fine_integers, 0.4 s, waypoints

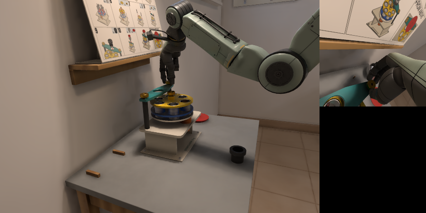R 603 -385 224, 1 0 -100, 31 -95 1, 16, tips 9 40 147, 33 73 150, 8 77 150, -14 51 68. Camera 500 439 397, 17 -93 -32, -99 -15 -6
60301,-38499,22417,30982,4932,83,1615,916,3998,14676,3299,7308,14951,774,7738,14983,-1359,5133,6780

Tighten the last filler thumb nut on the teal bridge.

60264,-38490,22358,30730,6360,59,2127,949,3795,14635,3269,7581,14887,709,7969,14933,-1356,5113,6787
